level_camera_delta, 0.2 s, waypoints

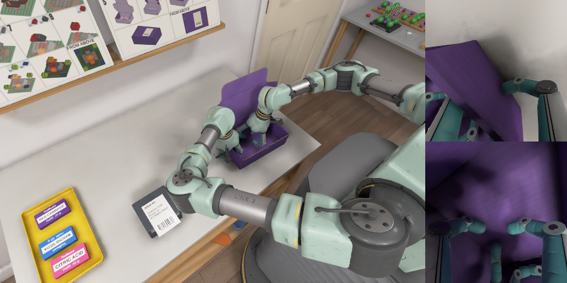R 177 822 626, -18 98 -1, -43 -9 -90, 40, tips 0 -27 129, 22 14 130, -26 15 133. L 91 809 546, 23 97 11, -82 25 -51, 6, tips 0 19 130, 1 -3 129, -10 -5 128. Base. Camera 1624, 2 80 59, 100 -2 0

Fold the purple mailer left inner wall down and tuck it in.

R503511498499500500504t500497503i503500503m500500500 L499500501500500500496t500487492i484512485m515508488 B500500500
